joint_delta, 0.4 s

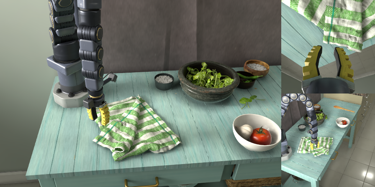R joints 22 11 -5 35 52 4 16, 266 -103 97, 0 1 -100, 99 11 0, 29. Camera 792 -529 669, -52 62 -58, 77 64 0

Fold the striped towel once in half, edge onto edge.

R510501502499501499502498
